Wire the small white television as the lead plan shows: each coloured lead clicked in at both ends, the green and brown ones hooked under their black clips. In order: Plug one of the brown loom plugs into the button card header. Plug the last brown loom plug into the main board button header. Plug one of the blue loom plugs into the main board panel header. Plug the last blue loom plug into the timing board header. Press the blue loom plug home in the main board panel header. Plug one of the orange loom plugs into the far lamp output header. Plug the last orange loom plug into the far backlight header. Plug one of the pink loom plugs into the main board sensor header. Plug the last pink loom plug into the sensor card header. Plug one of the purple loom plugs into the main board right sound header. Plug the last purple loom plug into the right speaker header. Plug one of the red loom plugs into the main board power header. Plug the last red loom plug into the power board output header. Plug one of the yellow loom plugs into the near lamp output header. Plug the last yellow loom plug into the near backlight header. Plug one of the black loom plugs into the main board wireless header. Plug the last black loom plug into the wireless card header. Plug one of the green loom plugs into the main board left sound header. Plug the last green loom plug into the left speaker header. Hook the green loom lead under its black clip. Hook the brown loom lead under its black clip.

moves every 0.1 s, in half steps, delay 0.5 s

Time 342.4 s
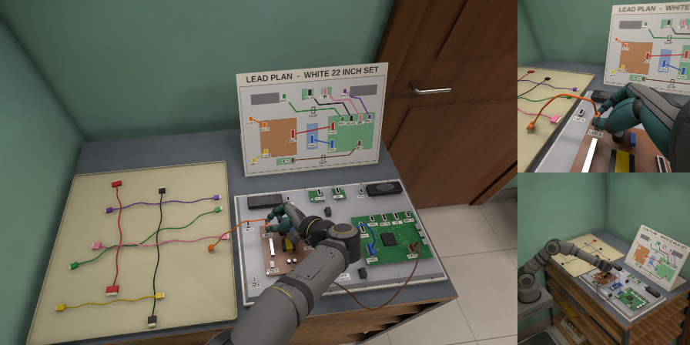C554 R504673332430572500500500600002t513529604i514549605m505538553e488618250

R500502500503498501500
R500504500507494503500
R500508500
R500508500
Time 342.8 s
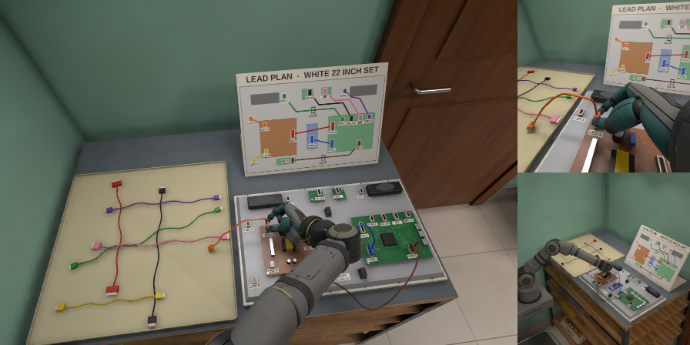C554 R504673332430572500500500600002t513530604i513550606m505538553e488618251

R500508500
R500508500502498499500
R500508500503498501500
R500506500503498501500t500511496i502487495
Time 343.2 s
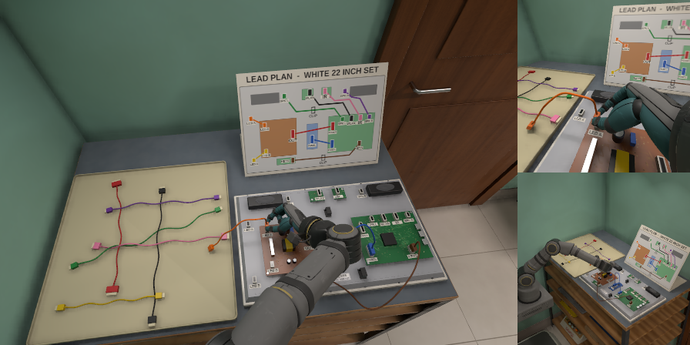C554 R504673332430571500498498600002t513530604i513550606m505538553e489619251

hold
hold
hold
R499506498502500499500t500515494i502485494
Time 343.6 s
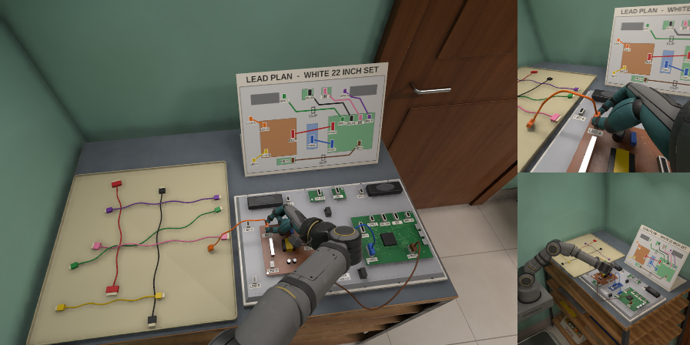C554 R504674332430571500497497600002t514530604i513550606m505538553e490619251

Rt501523490i504478490
R499508498503498501500t502524489i505477489
R497510499504496500500i505476488
hold
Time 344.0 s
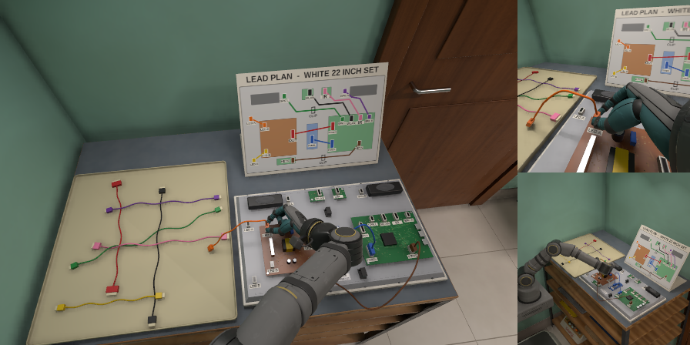C554 R504675332429571501497496600002t514529604i513549605m505538553e490620251

hold
hold
hold
hold
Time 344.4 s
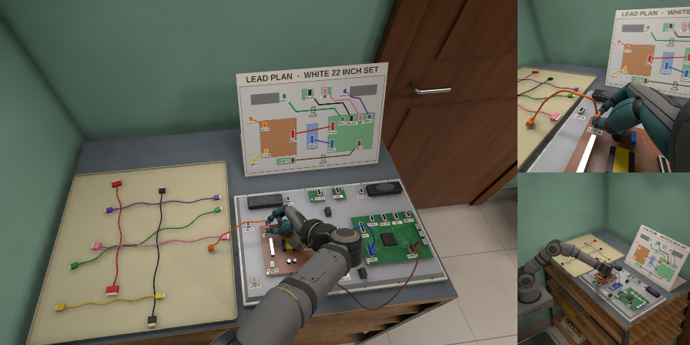C554 R504675331430571501496494600001t514530604i513549605m505538553e490619251

hold
Rt500523490
hold
hold
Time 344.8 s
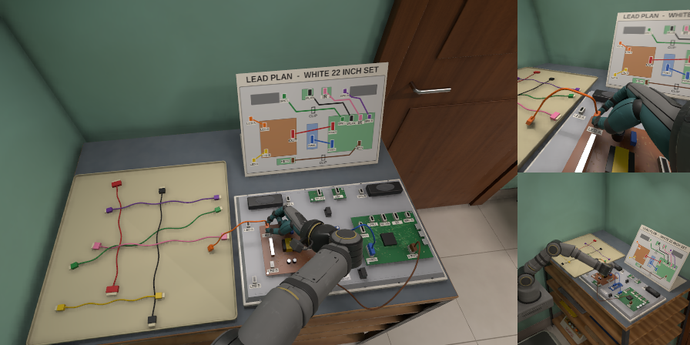C554 R504675331430571502495492600001t514530604i513549605m505538553e490620251

R500510500500500504500t501528486i506471484
R502512499502500508500t501529485i506470483
R502514499505498509500
R499518498508496505500
R496518498508494502500t502529485
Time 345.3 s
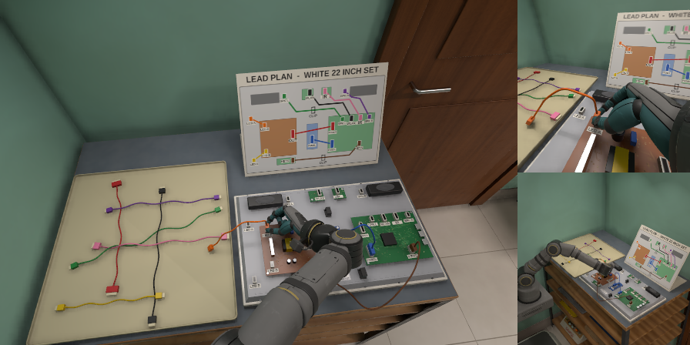C554 R504675331430571502495492600001t514530604i513549605m505538553e490620251

R496520498507494500500
R496518500504496500500
R496518500
hold
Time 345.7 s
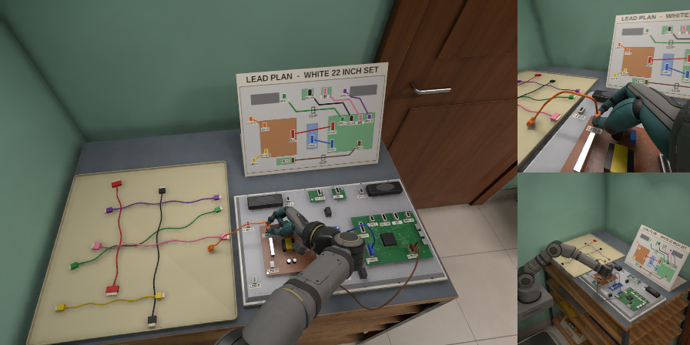C554 R505676331427568503495490599000t513530604i514549605m505538553e491620252

hold
hold
hold
hold
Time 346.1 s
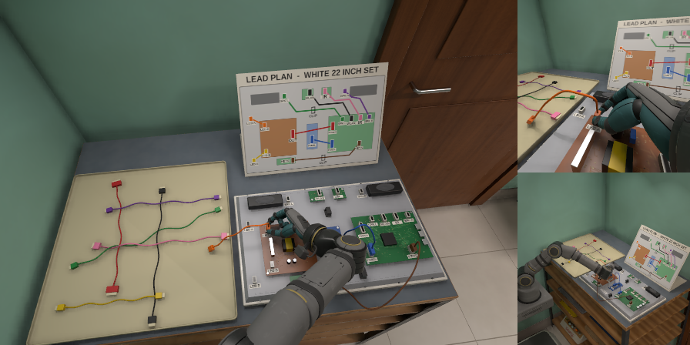C554 R505676331427568505492485599000t514531604i514549605m505538553e493621252

hold
R494512501493500497500
R494512501491500496500
R494514501493498497500
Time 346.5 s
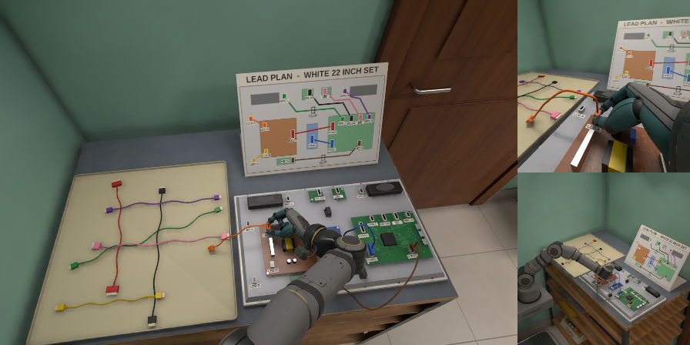C554 R505677331427568505492485599000t514531604i514550605m505538553e493621252

R496518500500496500500
R494524499504494500500
R494526499507494500500
hold
Rt500527486i506468482
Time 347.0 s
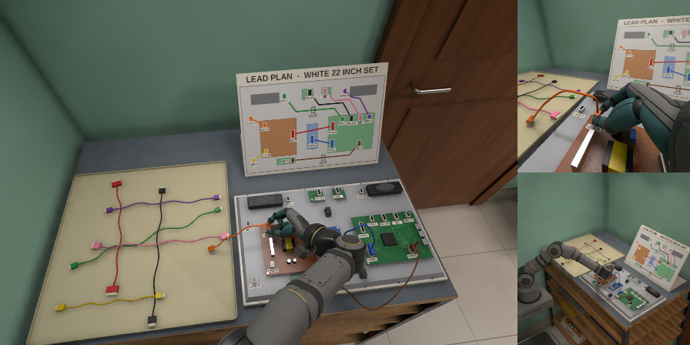C554 R505677331427569503492487599000t514531604i514550605m505538553e492621252

hold
R497516499t501527486i506468482
hold
hold
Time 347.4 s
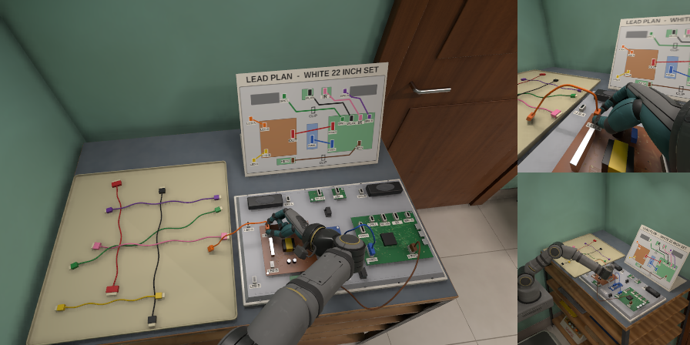C554 R504678331427568504490484598000t515532603i514550606m505538553e493622253

R498506501500500500500
R500498500
hold
R500498500
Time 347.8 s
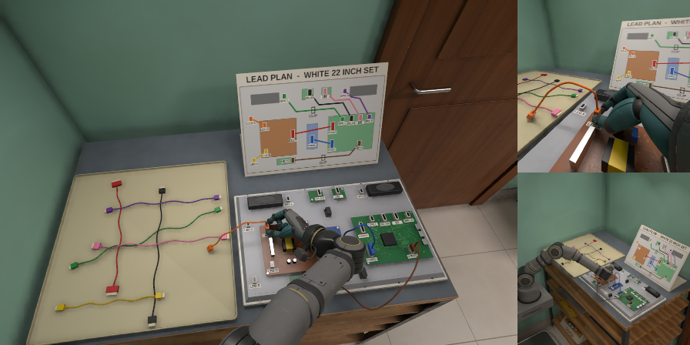C554 R504678331427568504489483598000t516532603i513551606m505538553e493622253

R500500500
hold
hold
Rt500515494i503483493
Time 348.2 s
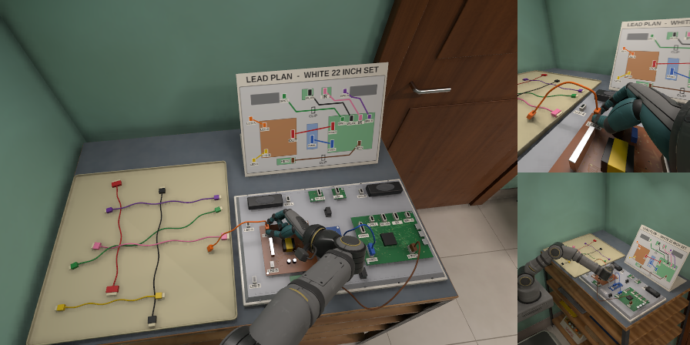C554 R505678331427568504489482598000t516532603i513551606m505538553e494622253

Rt500501500i500499500
Rt500499500i500501500
Rt500498500i500501500
Ri500501499
Rt500498500i500502500
Rt499494500i500504499m500499504
Rt498493501m500499503
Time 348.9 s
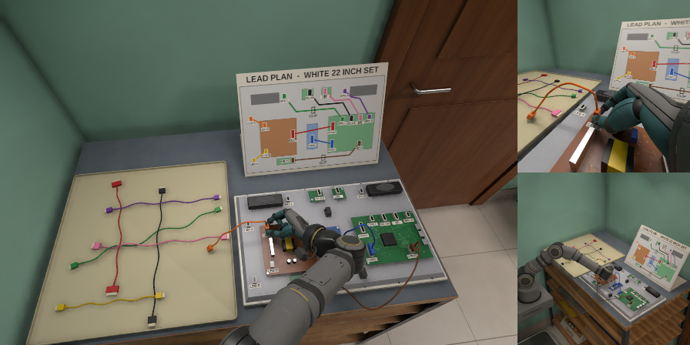C554 R505678331427568504489483598001t516531604i513552606m505538553e493622252

Rt498495501i500502500m500499506
Rt497495501m500500505
Rt497494501i500499500m500500505
Rm500500504
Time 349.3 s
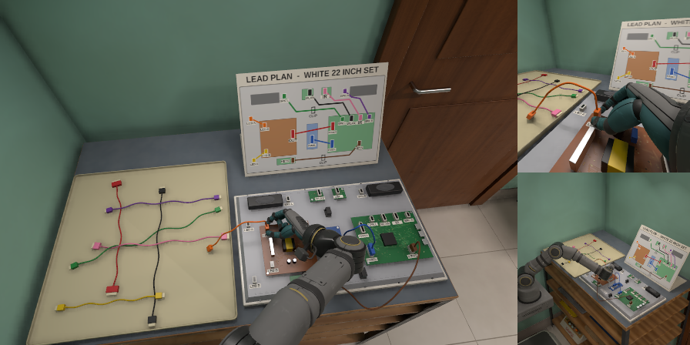C554 R505678331427568504489483598005t516529604i513554606m505538553e493622252

Rt497493501m500500502
Rt497492501
Rt497492501m500500501
Rt497491501
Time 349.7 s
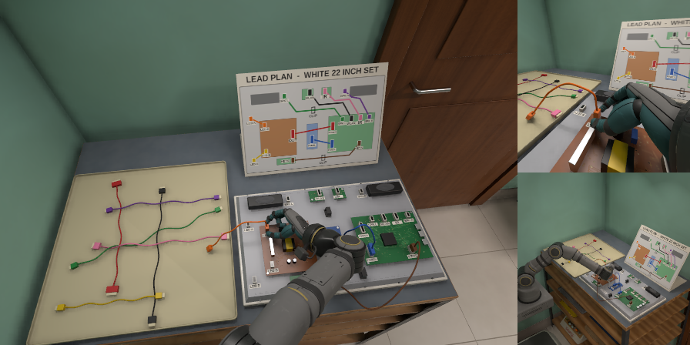C554 R504678331427568504489483598008t515526604i513557606m506536559e493622252

R501500497
R505494497t499491501
R512484497
R520470497t501492501
R522456498t502494500
R524442497t503495500
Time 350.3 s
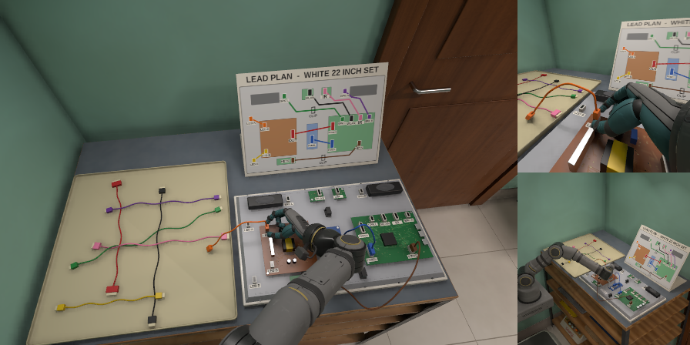C554 R505678331427568504489483598009t511524604i513556605m506536562e493622252

R525432499t503501500e503496493
R528426499t502505500
R525428499
R519446500t500504500
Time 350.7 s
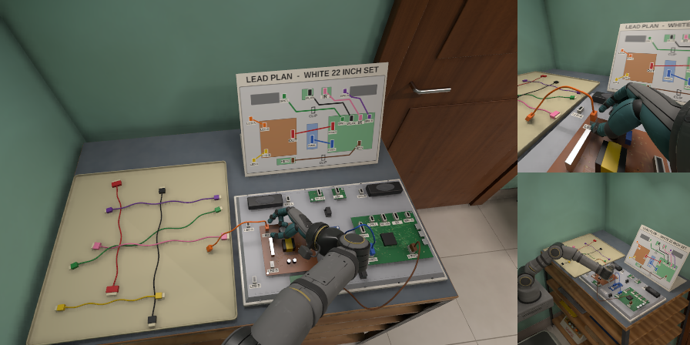C554 R507674331427568504489483598016t510518605i513556605m506536562e494622252

hold
hold
hold
hold
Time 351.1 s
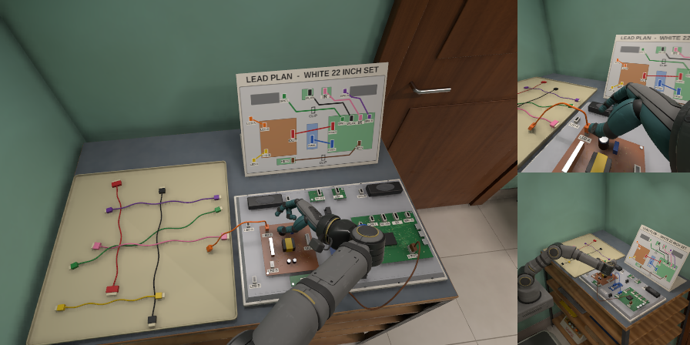C554 R512662331427568504489483598013t513520605i513556605m506536562e495622251

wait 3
R475504478501496486500
R447510455503492470500
R425514436504490457500
R418516428504488453500
R418518428503488451500
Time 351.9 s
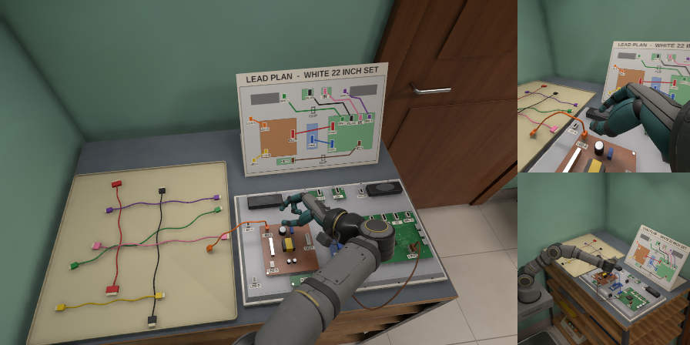C554 R513659331427568504489483598011t513522605i513556605m506536562e496622250

R415518435503486451500
R405520460503486451500
R394522488503486451500
R380526519503488451500
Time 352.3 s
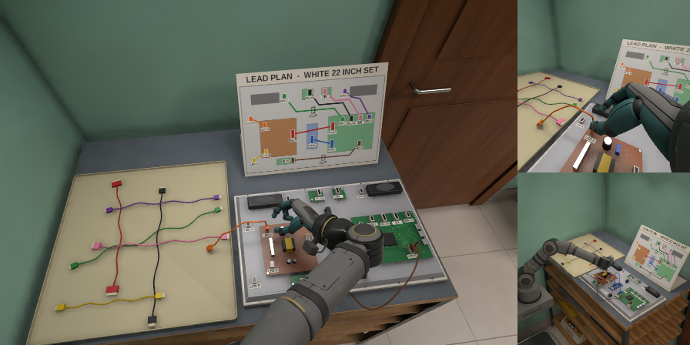C554 R505661324439579503483483597011t513522605i513556605m506536562e486610241

R375528537503488451500
R384536541506488452500
R403544536505488455500
R435554524504492469500
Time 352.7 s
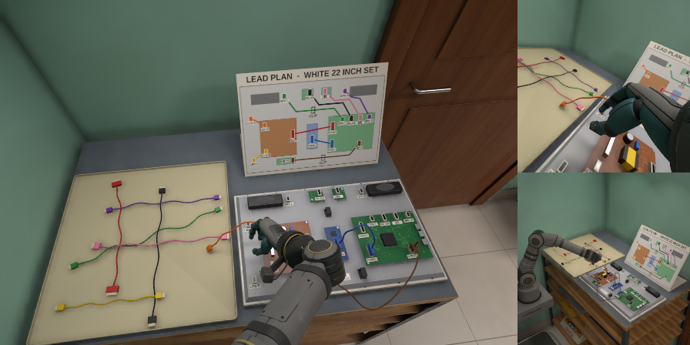C554 R493664315460591501474487596011t513522605i513556605m506536562e479603229

R463556513
R489542505
R498524501501500497500
hold
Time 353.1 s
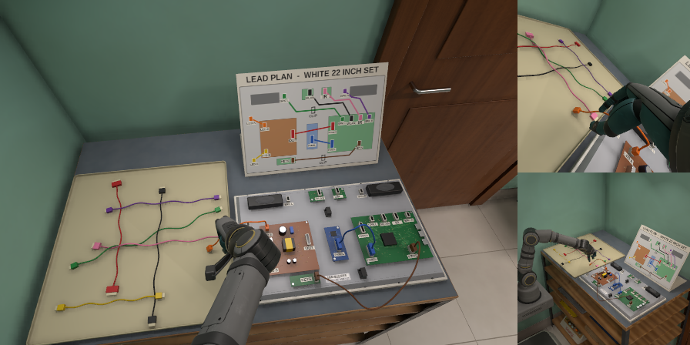C554 R472670320490599501463496593011t513522605i513556605m506536562e472601224

hold
hold
hold
hold
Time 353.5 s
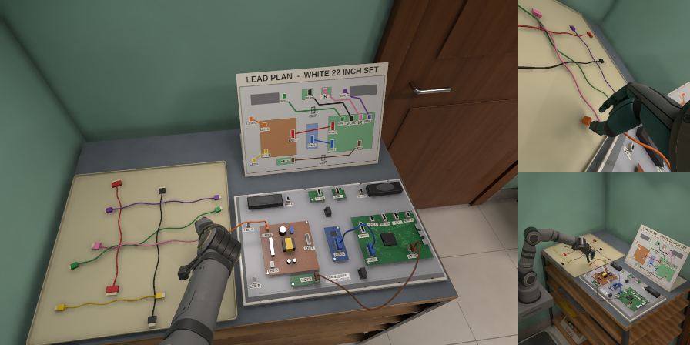C554 R466678322500600502460498592011t513522605i513556605m506536562e470602227

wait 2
R500510500504500500500
R500522500509498499500
R500526500
R500522500
R501516502502500499500
R501512502
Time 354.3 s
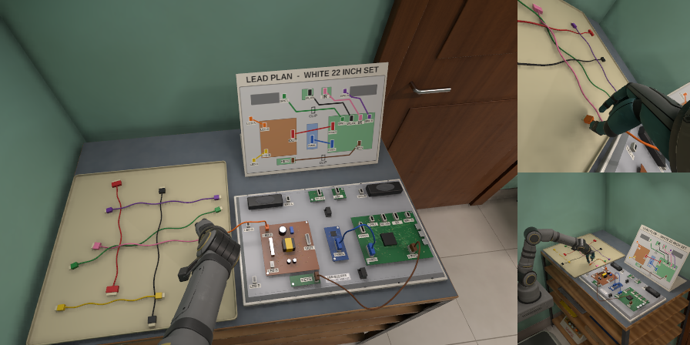C554 R466679322501600502461499592011t513522605i513556605m506536562e470602227

R501508502
hold
hold
hold
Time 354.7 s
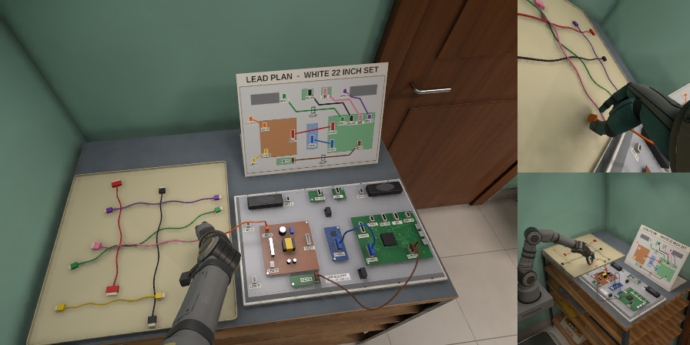C554 R466683322501600506460495591011t513522605i513556605m506536562e471602227

Rt500503500i500498500
Rt500505500i500496500
Rt500505500
Rt500505500i500496500
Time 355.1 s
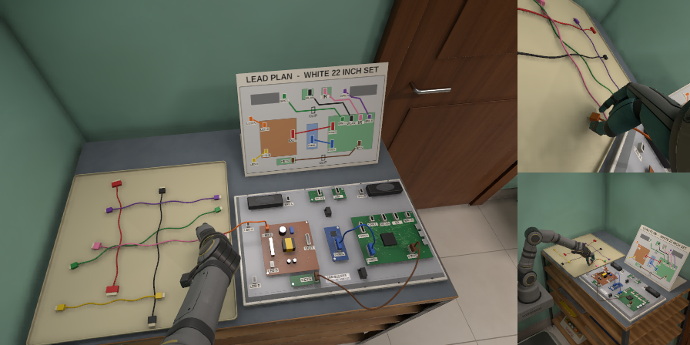C554 R466684322502600506460495592011t513522605i513556605m506536562e471602228

Rt499505500i500496500
Rt499505500i500496500
Rt500502499i500498499
Rt501506498i501494498m500500499
Rt502510496i502491496m500500497
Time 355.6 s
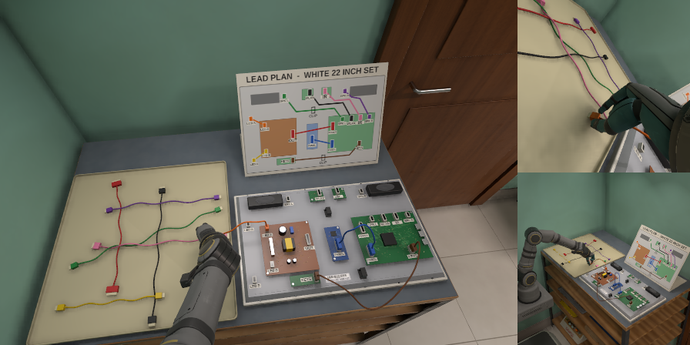C554 R466684322502600506460495592005t513527605i513553605m506536562e471602228

Rt502511496i502490497
Rm500500497
Rt501510497i501490497m500500497
hold
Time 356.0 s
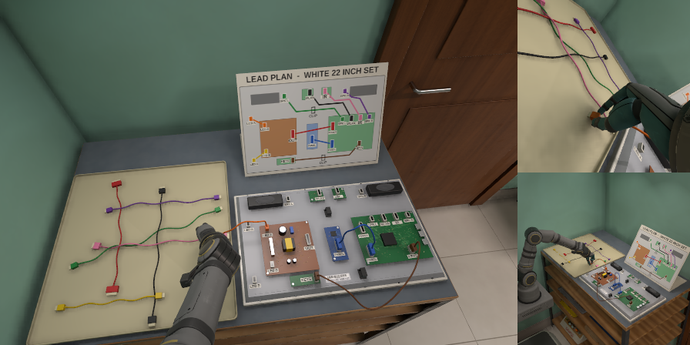C554 R466684322502600506460495592003t512529605i513551605m506536563e471602228

Rm500500497
hold
hold
R500490500m500500498
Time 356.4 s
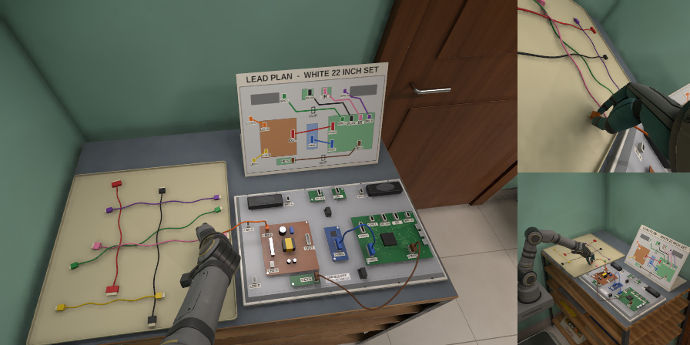C554 R466684322502600506460495592001t513530604i514551605m506536559e471602228

R500480500
R500466500
R503458501m500501498
R503466501
hold
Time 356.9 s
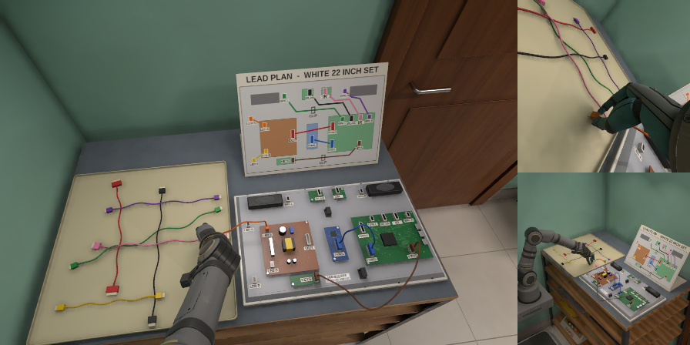C554 R466684322502600506460495592001t513530604i513550605m506537556e471602228

hold
hold
hold
hold
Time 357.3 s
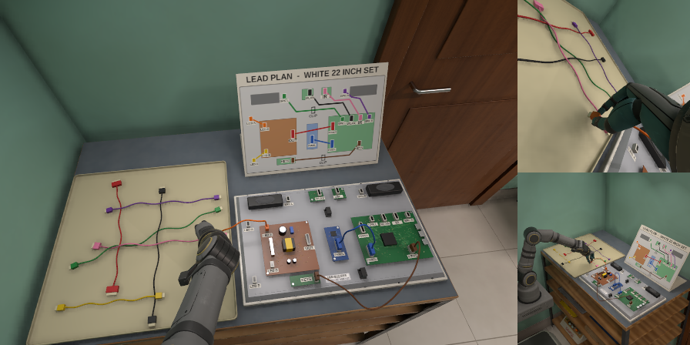C554 R466680322502600506460495592001t513530604i513550605m506537554e471602226

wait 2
R512494509502506487500t501512496i502488496
R524490516506510475500
R532484522509516464500
R536484525509516461500
R537482526511518460500
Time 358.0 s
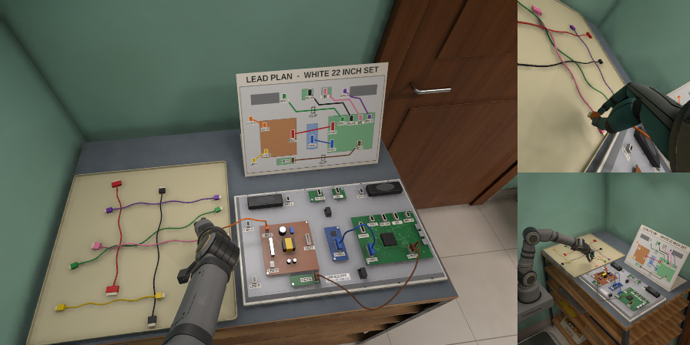C554 R466678322502600506460495592002t513530604i513550605m506538553e471602225

R538484528511518460500
R539484530510518459500e456508513
R542482530510518459500e447512516
R543482532510516459500
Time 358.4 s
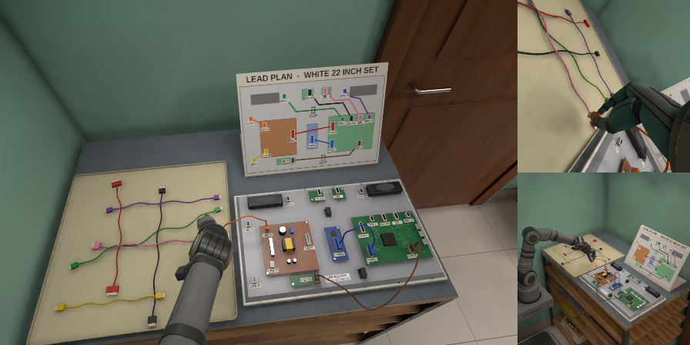C554 R470676325515598508465498594002t513530604i513550605m506538553e470601225

R545482531510516459500
R545484531510518459500
R541490529509518461500
R532502522508512471500
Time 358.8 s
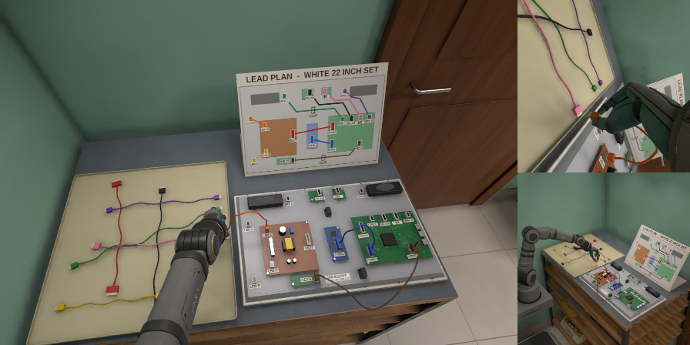C554 R478673330541591510476500597002t513530604i513550605m506538553e463603227

R521514515506506482500
R511524507
R507528503
R503522501
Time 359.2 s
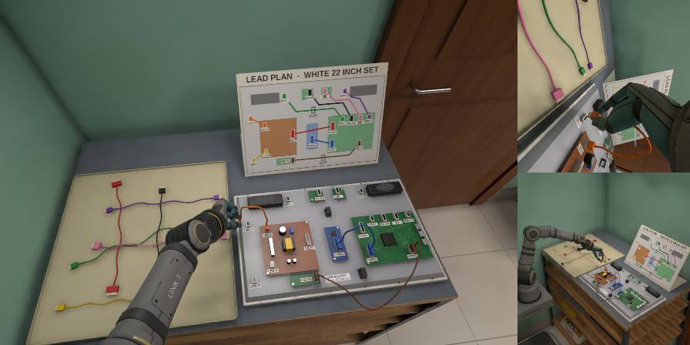C554 R486670334559580510484500599002t513530604i513550605m506538553e456605230

hold
hold
hold
hold
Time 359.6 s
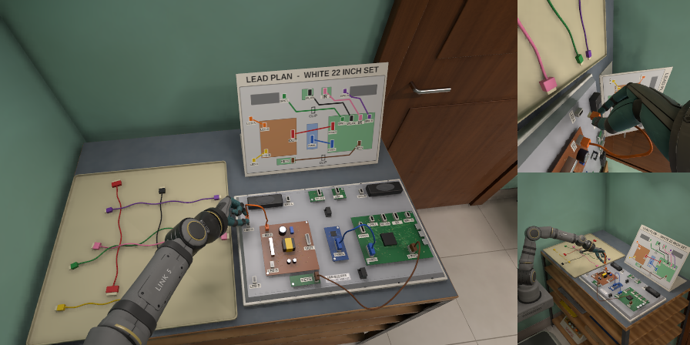C554 R489673336567573509488499599002t513530604i513550605m506538553e447611234

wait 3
R502502499505500504500
R503504498510500505500
R503506498510500505500
R502506499
R502506499
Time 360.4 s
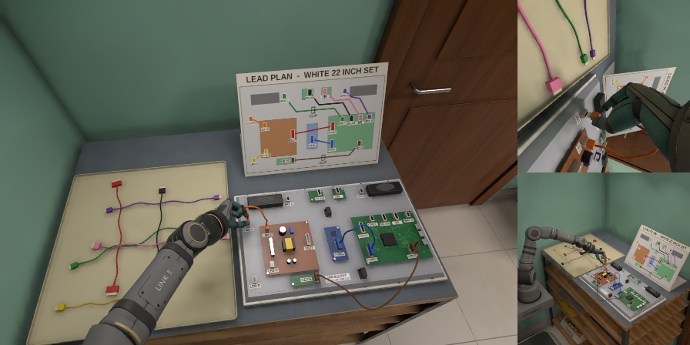C554 R489675336567573509488498599002t513530604i513550605m506538553e447611235

R502506499503500501500
R502506499503502501500
R501506502503502501500
R503506501
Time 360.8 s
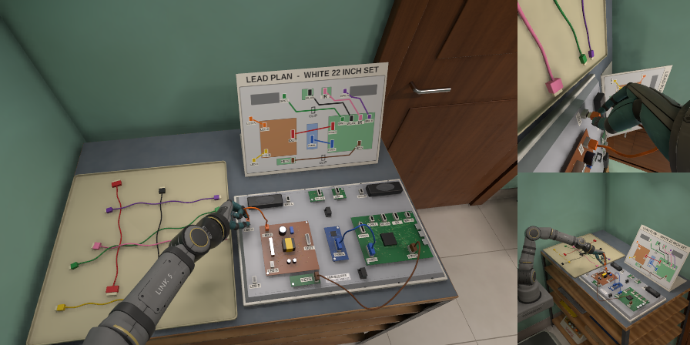C554 R489675336566574513488494599002t513530604i513550605m506538553e446611234

R503504501
hold
hold
R503504501t504518493i503482492
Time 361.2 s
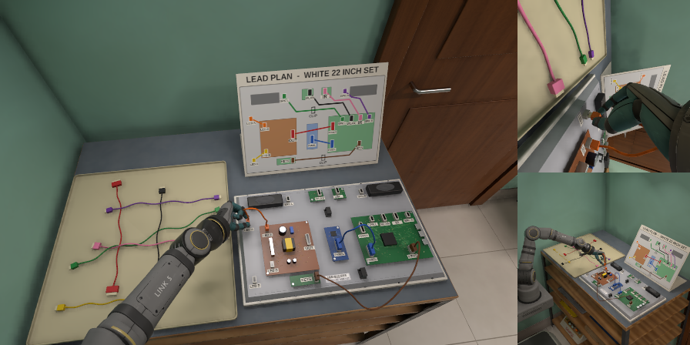C554 R489676336565574514488492599001t513530604i513550605m506538553e444612234

R503506501501502502500t505523490i505477489
R503508501504502502500t505524489
R502508499506504501500
R502508499
hold
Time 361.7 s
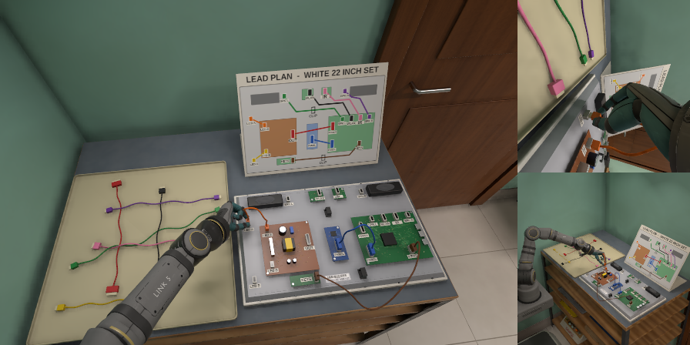C554 R489676336565574514489491599001t512530604i513550605m506538553e444612234

hold
hold
hold
hold
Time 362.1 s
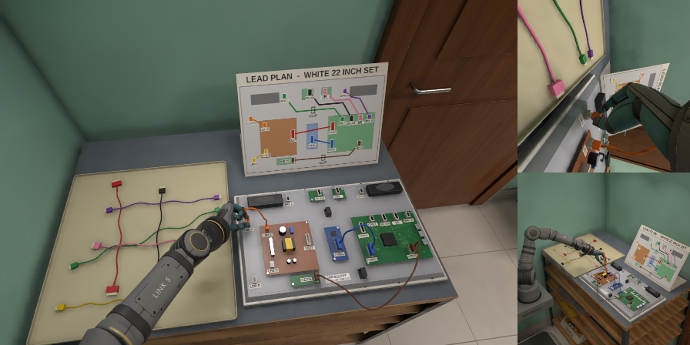C554 R489676336565575515490489599000t512531604i513550605m506538553e442613234

hold
R506508501497500507500
R508506502496500512500
R508508502498502513500
R507510500502502508500
hold
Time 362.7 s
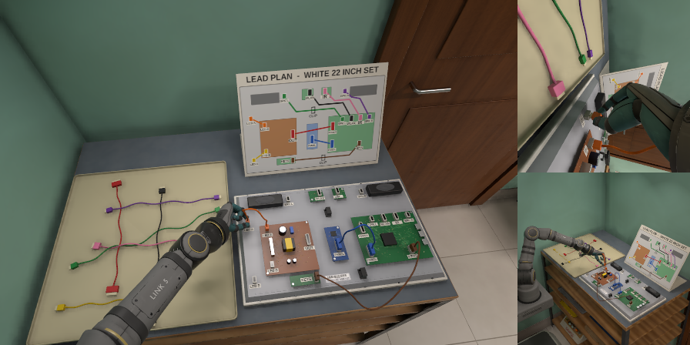C554 R489677336565574515491488599000t512531604i513550605m506538553e441614234

hold
Rt507523490
hold
hold
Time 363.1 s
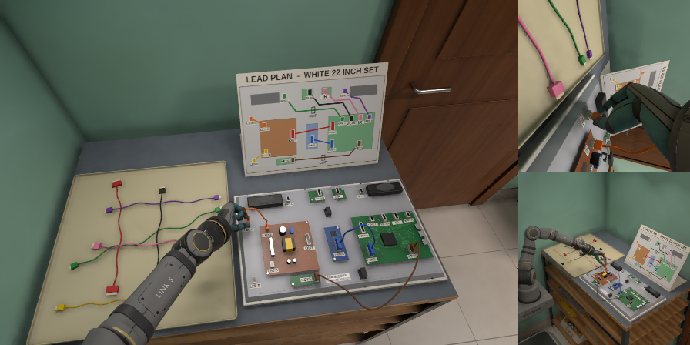C554 R490677336561578514492488599000t512531604i513550605m506538553e445612234

hold
hold
hold
Rt507528485i506472484
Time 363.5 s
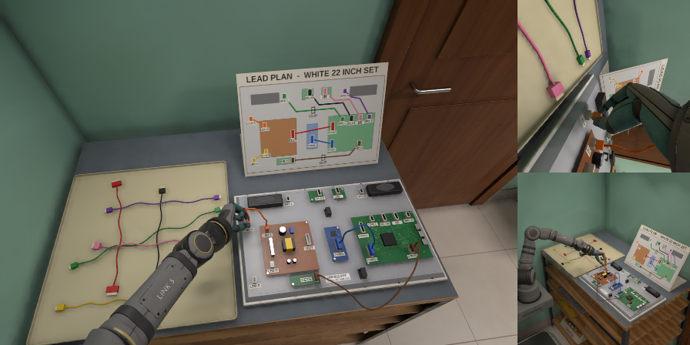C554 R490677336561578515492487599000t512531604i513550605m506538553e444612234

Rt507530484i507471483
R503512501501502502500i507470483
R503514501503504501500
R504518500504506502500
R503520501506506501500
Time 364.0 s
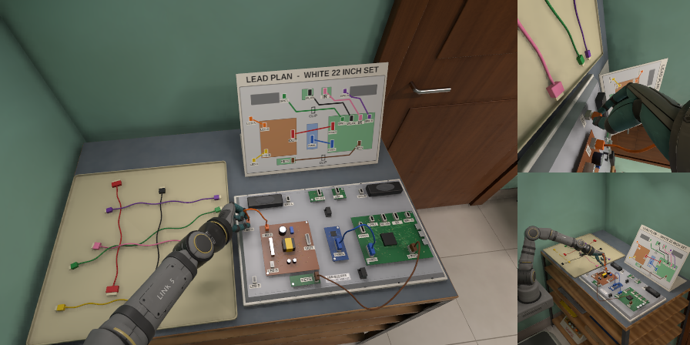C554 R490677336561578515492487599000t513531604i513550605m506538553e444612234

R504518500
hold
hold
hold
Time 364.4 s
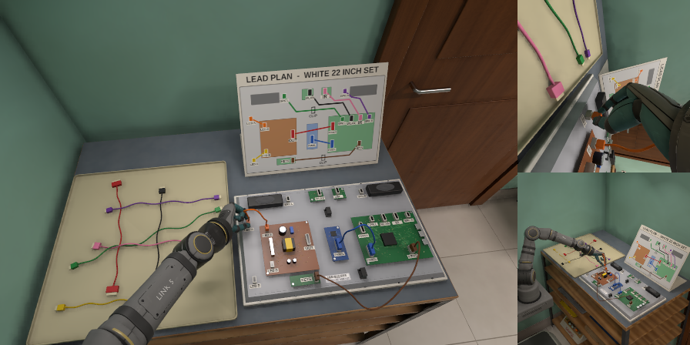C554 R490677336561578516493485599000t512531604i513550605m506538553e442613234

R503504501
R500498500500500500500
hold
hold
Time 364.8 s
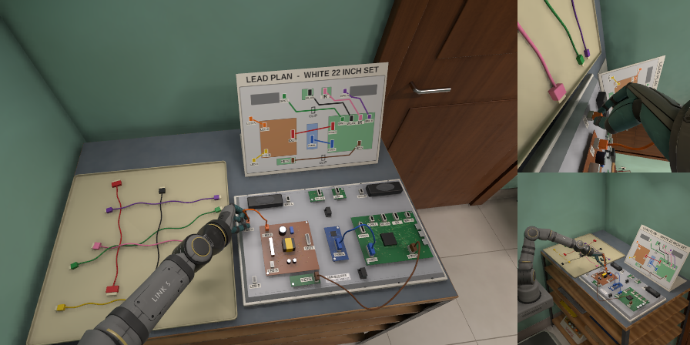C554 R489678336561578517495483598000t511532604i513550605m506538553e440614234

hold
R501500502t507523489i505476488
Rt502508497i501491497
Rt500499500i500501500
Rt500499500
